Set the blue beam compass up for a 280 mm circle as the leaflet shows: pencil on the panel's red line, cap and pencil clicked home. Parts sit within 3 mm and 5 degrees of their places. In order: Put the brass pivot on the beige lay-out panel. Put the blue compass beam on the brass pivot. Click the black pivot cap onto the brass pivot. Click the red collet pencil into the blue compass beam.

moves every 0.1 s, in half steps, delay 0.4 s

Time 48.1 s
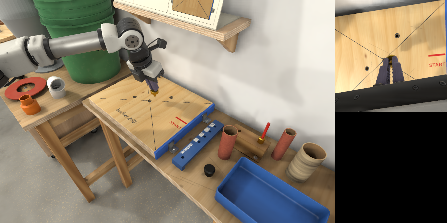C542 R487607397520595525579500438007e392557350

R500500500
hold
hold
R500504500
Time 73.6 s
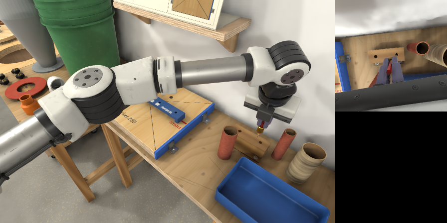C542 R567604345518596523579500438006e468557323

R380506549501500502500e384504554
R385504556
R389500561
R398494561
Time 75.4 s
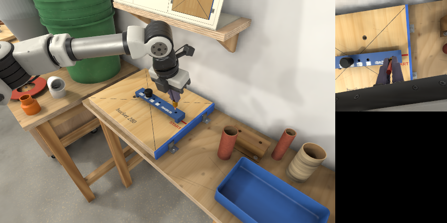C542 R508604375518596523579500438006e408555350

R500512500
R500512500
R498512501
R500512500
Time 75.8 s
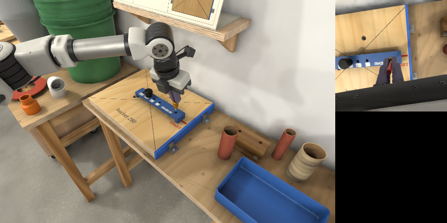C542 R508605375518596523579500438006e408556350

R500512500
R500512500
R500512500
R500512500
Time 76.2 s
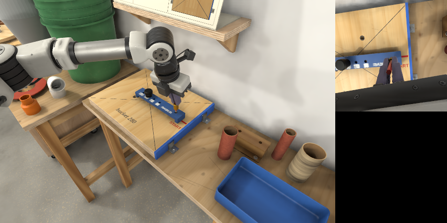C542 R508607375518596523579500438006e408557350

R500512500
R500512500
R500512500
R500516500
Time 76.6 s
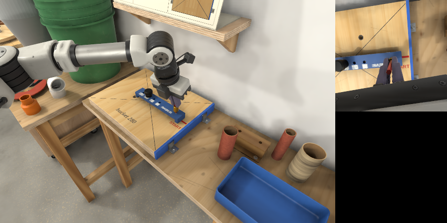C542 R508610375518596523579500438006e408558351

R500518500
R501502502500500500500
R500502500498500501500
hold
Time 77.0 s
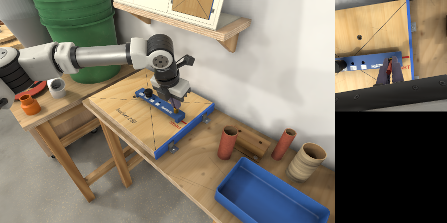C542 R508611375518595524579500438006e408559351

hold
R500500500
hold
R500500500500500500522
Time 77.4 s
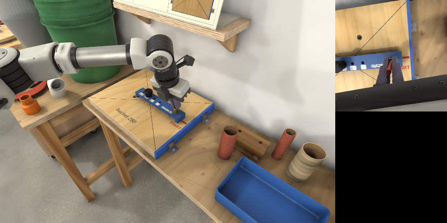C542 R508611375518596523579500438006e408559351

hold
hold
hold
R500500500498500501512
R492492492
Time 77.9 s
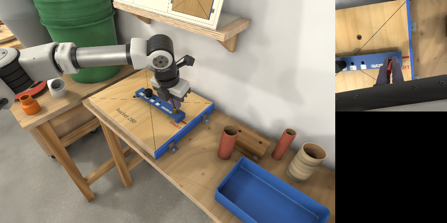C542 R508611375518596523579500438007e408559351

R483480481500500500519
R471464466
R461452451
R452444446
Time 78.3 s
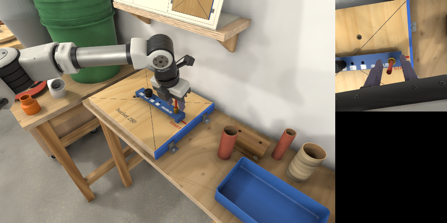C542 R508611375518596523579500438039e408559351

R451442444
R457452453
R468466464
R481480480
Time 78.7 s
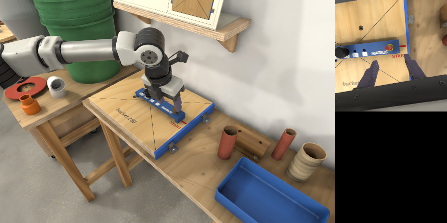C542 R502603367518596523579500438059e402555350

hold
hold
hold
hold
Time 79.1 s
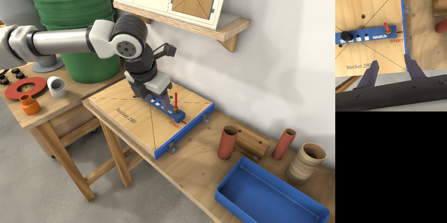C542 R494594359518596523579500438059e394549348

hold
hold
hold
hold
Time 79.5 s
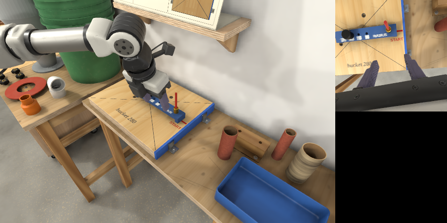C542 R493594358518596523579500438059e393548348

hold
hold
hold
hold
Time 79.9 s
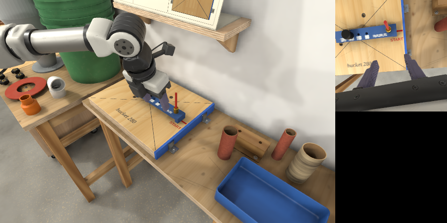C542 R493594358518596523579500438059e393548348

hold
hold
hold
hold
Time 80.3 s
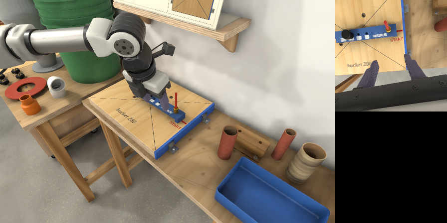C542 R493594358518596523579500438059e393548348

done
